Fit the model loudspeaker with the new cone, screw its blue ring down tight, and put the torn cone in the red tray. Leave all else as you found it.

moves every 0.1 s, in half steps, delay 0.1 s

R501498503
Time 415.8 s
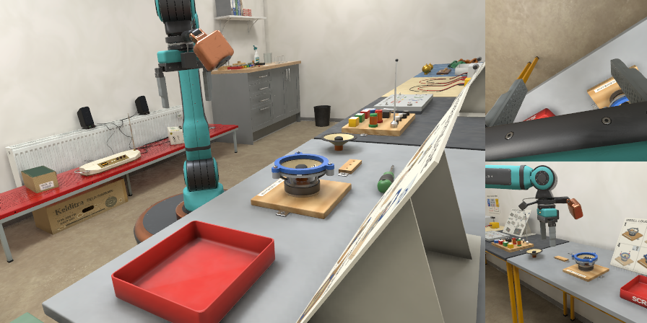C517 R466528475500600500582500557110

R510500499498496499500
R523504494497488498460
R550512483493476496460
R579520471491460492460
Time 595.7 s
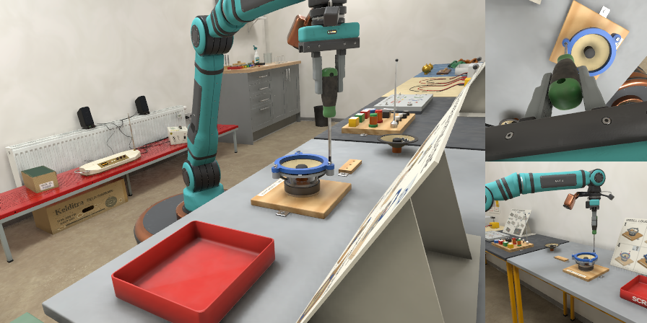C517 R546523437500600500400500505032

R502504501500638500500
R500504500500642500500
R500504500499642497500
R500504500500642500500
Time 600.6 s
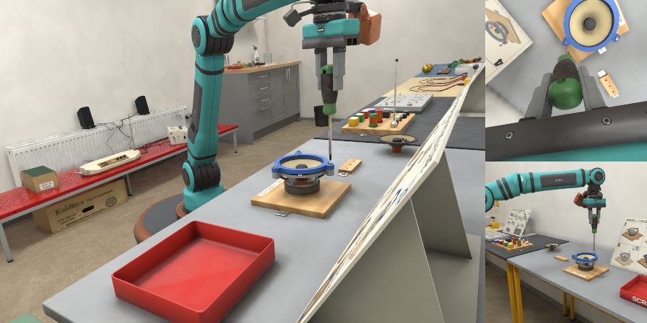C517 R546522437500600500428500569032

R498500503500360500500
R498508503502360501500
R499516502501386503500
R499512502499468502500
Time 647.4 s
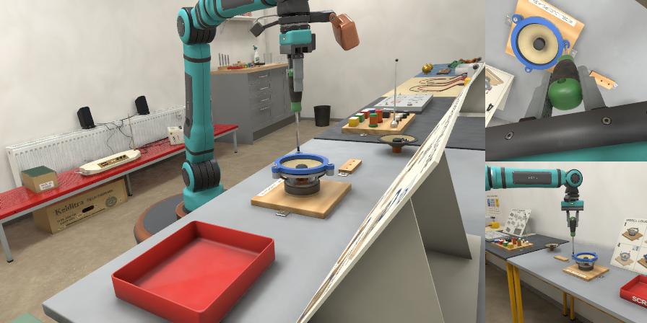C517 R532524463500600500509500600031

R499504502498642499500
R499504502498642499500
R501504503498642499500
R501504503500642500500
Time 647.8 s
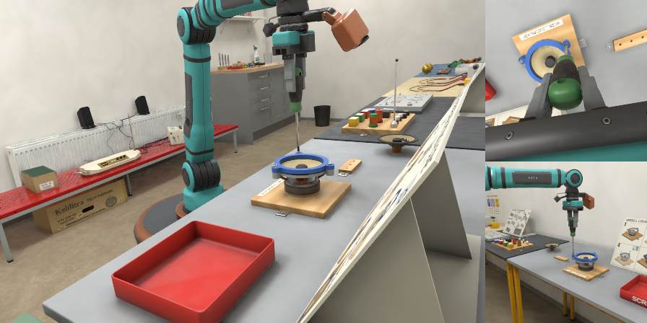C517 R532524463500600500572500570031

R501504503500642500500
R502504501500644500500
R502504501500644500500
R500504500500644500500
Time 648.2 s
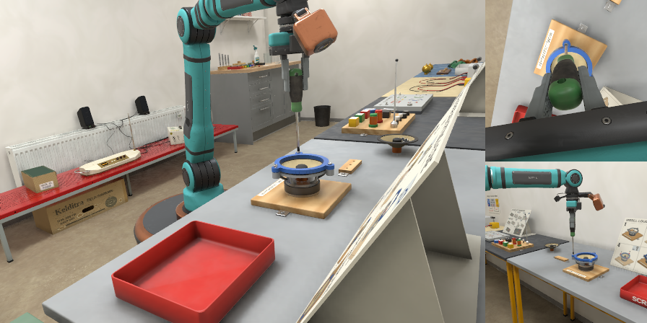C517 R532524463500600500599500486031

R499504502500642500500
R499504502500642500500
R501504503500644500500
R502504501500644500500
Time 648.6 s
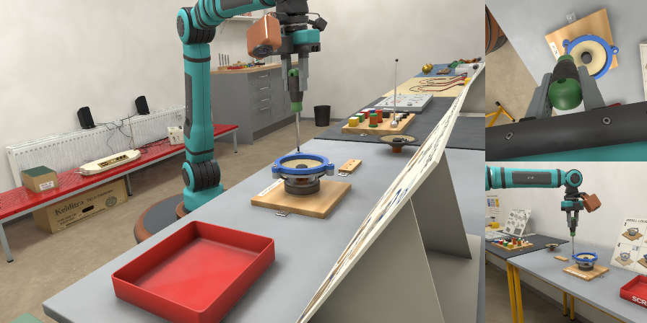C517 R532524463501600500558500418031

R502504501500616500500
R500504500500572500500
hold
hold
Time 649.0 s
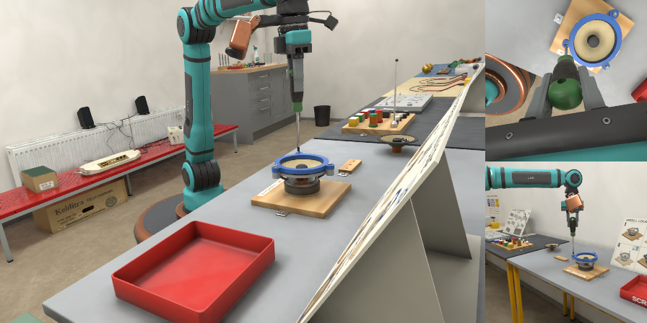C517 R532524463500600500511500401031

R499504502500504500500
hold
R499502502
R499494502
R499486502500490500500
R499484502500450500500
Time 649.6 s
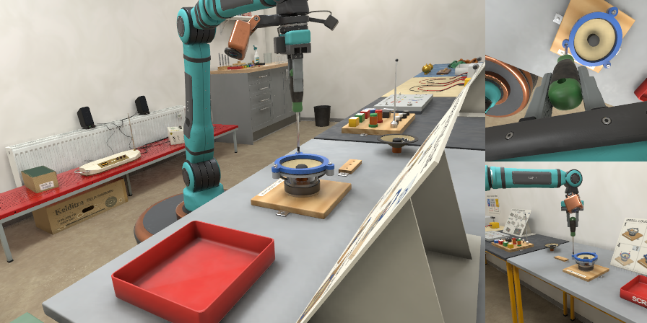C517 R532524463500600500510500400031

R499484502498406499500
R501490503498376499500
R501496503498364499500
R501498503498362499500
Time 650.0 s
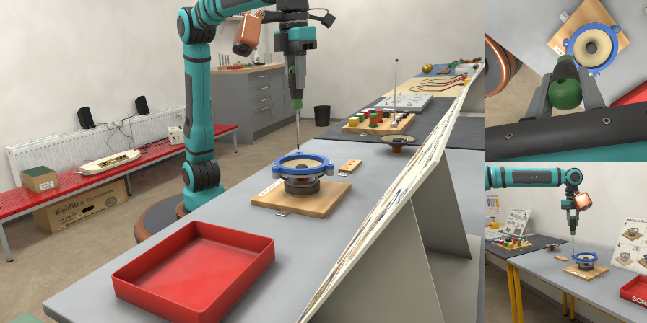C517 R533522463500600500558500418031

R499498502498360499500
R499498502498360499500
R499496502498360499500
R499496502500360500500
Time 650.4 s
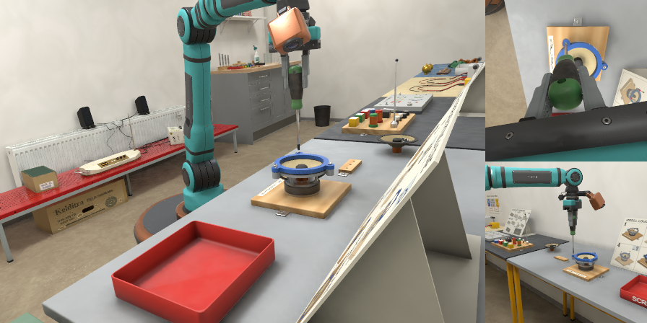C517 R533522463500600500597500476031

R498496503500360500500
R499498502500360500500
R499498502498360499500
R499496502500360500500
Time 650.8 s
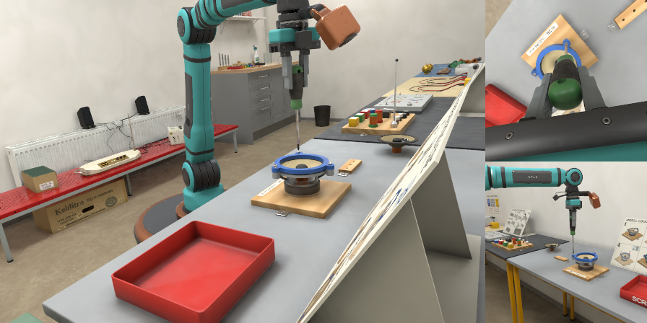C517 R533522463500600500578500562031

R498496503500360500500
R498496503500360500500
R499498502501360498500
R499498502500360500500
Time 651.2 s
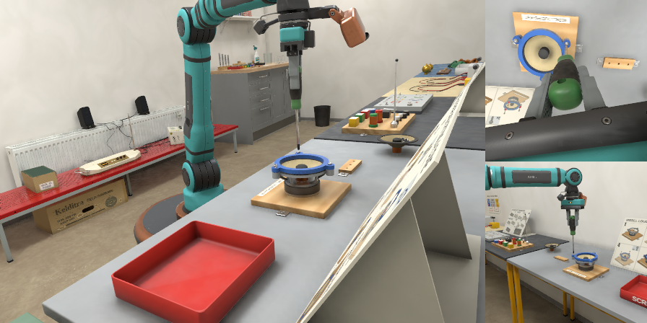C517 R532522463500600499508501600031

R499498502502360501500
R499496502500360500500
R499496502502360501500
R499496502500360500500
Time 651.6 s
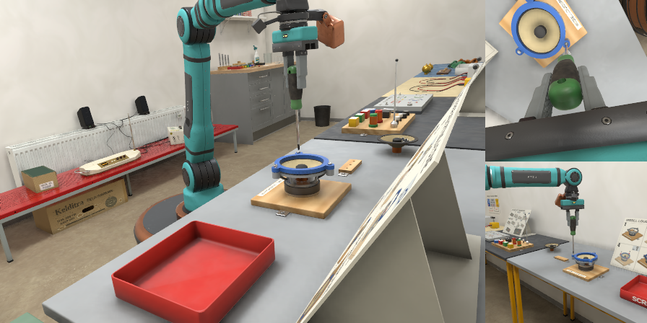C517 R532522463501600500441501581031

R499498502499360502500
R499498502499360502500
R499498502499376502500
R499496502500418500500
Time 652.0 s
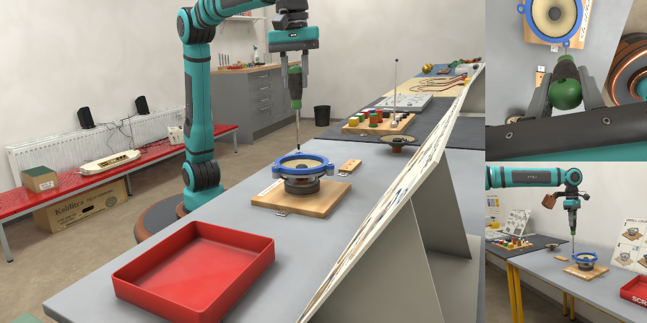C517 R532522463501600500400501502031

R499496502500460500500
hold
hold
R501498503
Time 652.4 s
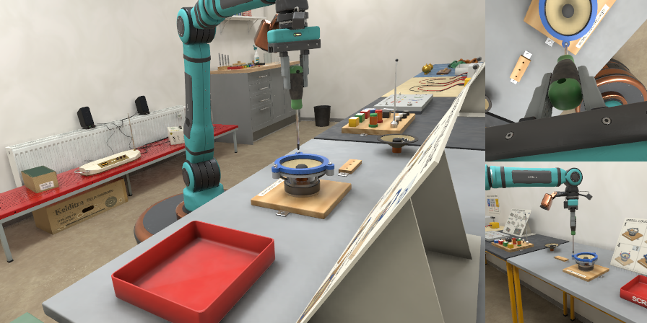C517 R532522463501600500403501476031

hold
hold
R499506502
R499514502500508500500
R499516502500544500500
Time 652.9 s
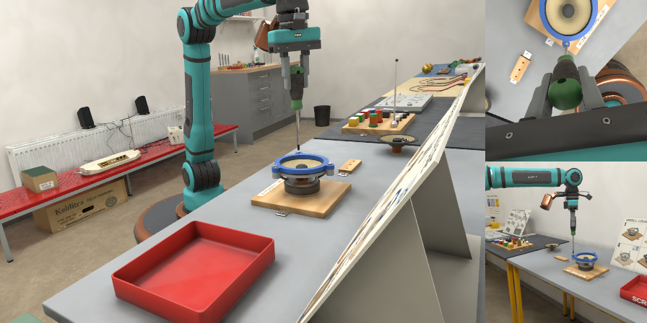C517 R532523463501600500403501476031

R499510502500588500500
R501504503500622500500
R502504501502636501500
R500504500502640501500
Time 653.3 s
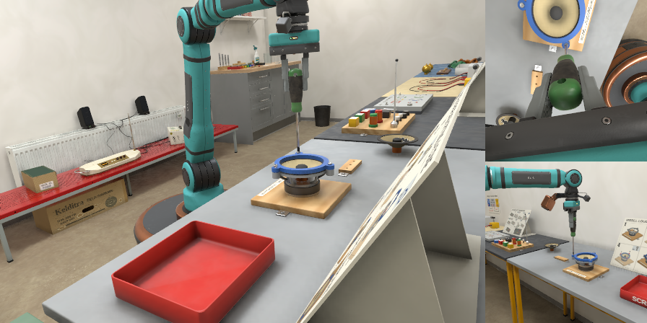C517 R532524463500600499403500525031

R499504502501642498500
R499504502501636498500
R498504503500624500500
R499504502500612500500
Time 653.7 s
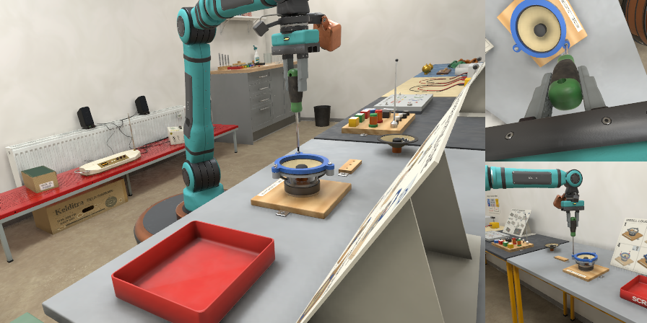C517 R532524463500600500457500590031

R499504502500606500500
R499504502500604500500
R501504503500602500500
R501504503500602500500
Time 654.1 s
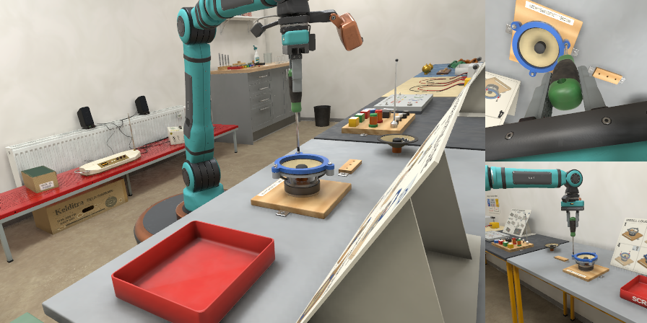C517 R532524463500600500516500599031

R501504503500602500500
R499504502498592499500
R499504502500572500500
R499504502498552499500
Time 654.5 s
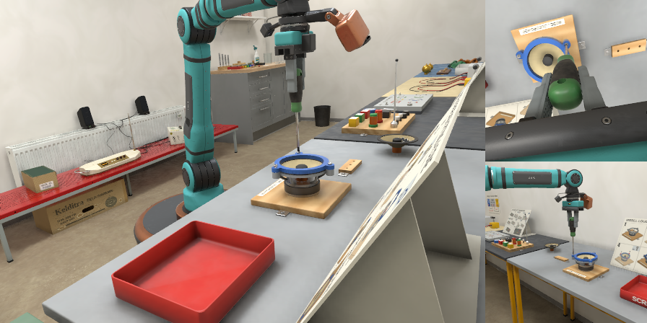C517 R532524463500600500563500578031

R499504502500542500500
R499504502500538500500
R499504502500536500500
R499504502500536500500
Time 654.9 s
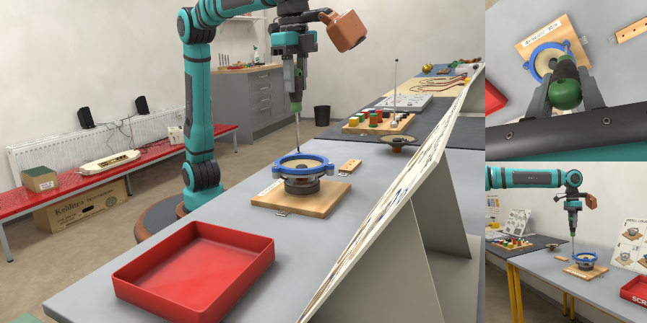C517 R532524463500600500578500562031

R501504503500534500500
R501504503500536500500
R501504503500536500500
R499504502500536500500
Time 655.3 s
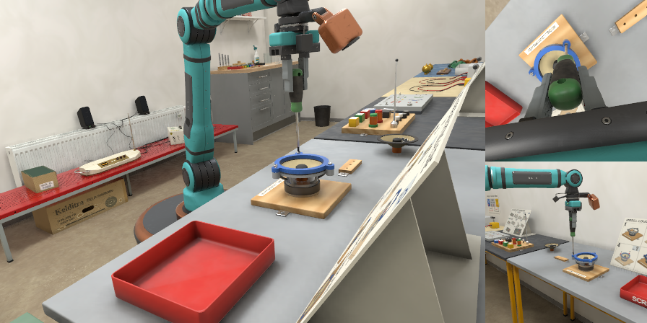C517 R533524463500600500589500546031

R499504502500536500500
R500504500500536500500
R500504500500536500500
R499504502500536500500
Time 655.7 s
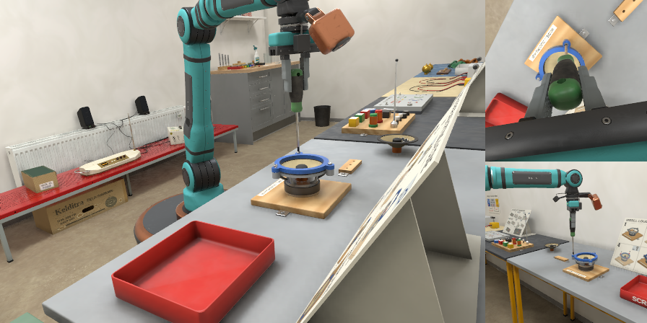C517 R533524463500600500595500530032

R499498502500492500500
R498496503500482500490
R499496502500480500490
R498496503500498500490
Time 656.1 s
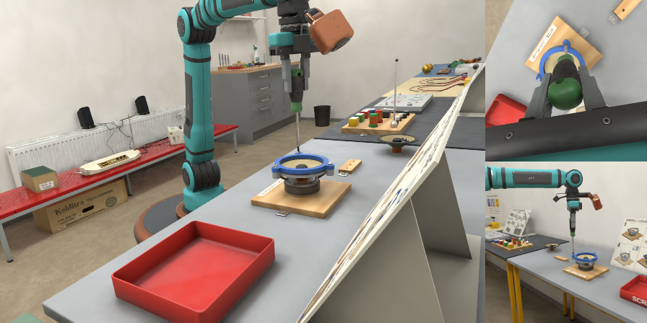C517 R533524463500600500594500533032

hold
R498490503
R498480503
R498474503
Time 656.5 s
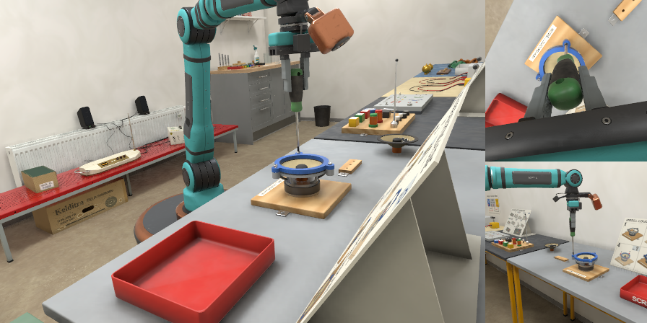C517 R532523463500600500595500532032

R499480502
R494488494498478499500
R485494478498440499500
R474496464498402499500
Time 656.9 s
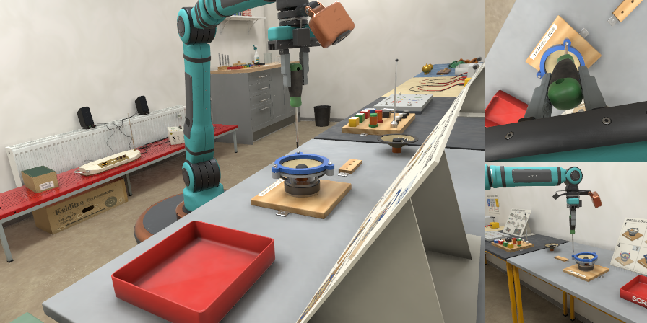C517 R532521462500600500590500543032

R465498451500382500500
R463498444500378500500
R459498442500378500500
R459496442500378500500
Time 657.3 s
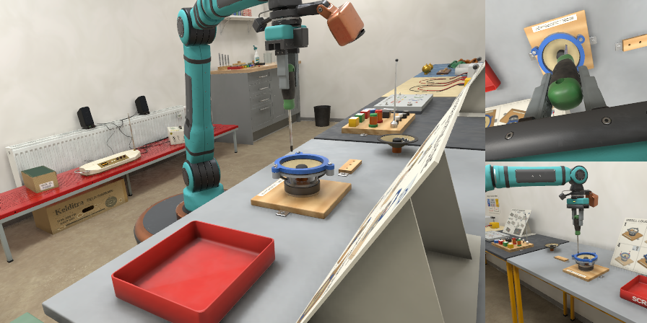C517 R526521453500600500542500591032

R459498442500376500500
R460498440500376500500
R459498442499376502500
R465496451499376502500
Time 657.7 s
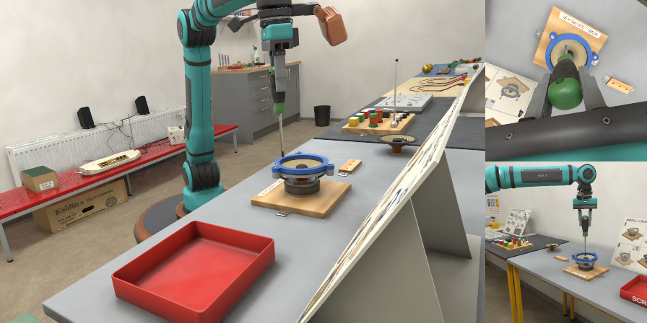C517 R519521443501600500472501596032

R474498466501376503500
R486496481501374503500
R494496494501374503500
R498498499500376500500
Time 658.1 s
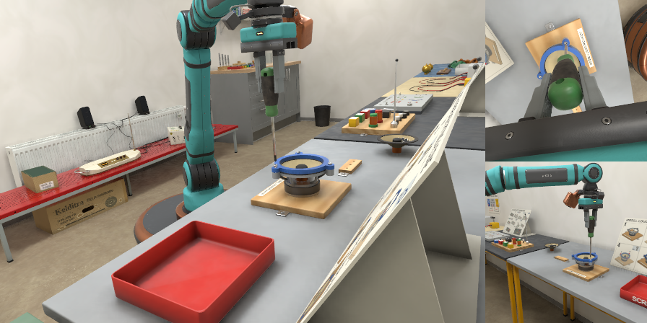C517 R516521438500600500415500553032

R499498502500376500500
R501498503500398500500
R501496503499436502500
R501496503499472502500
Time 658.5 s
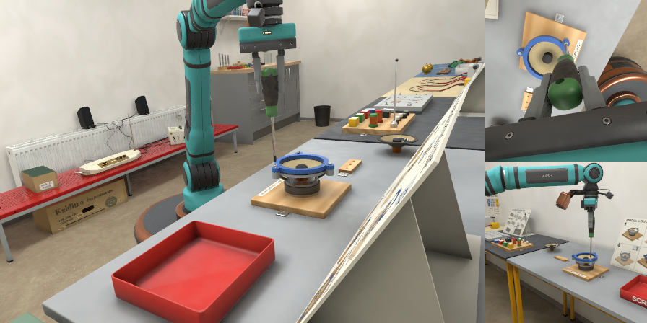C517 R516521438500600500400500495032

hold
hold
hold
R501510503
R503520502500508500500
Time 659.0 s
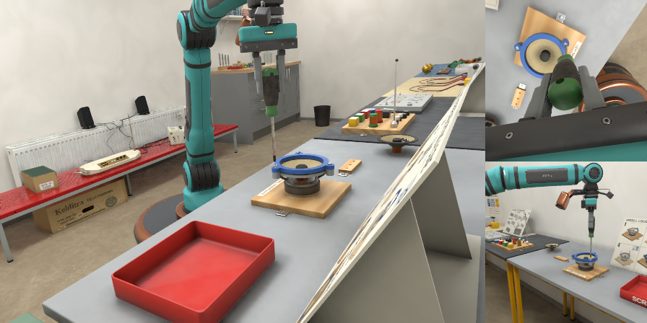C517 R516521438500600500400500492032

R503520502500544500500
R503510502500588500500
R502504501501622498500
R502504501501636498500
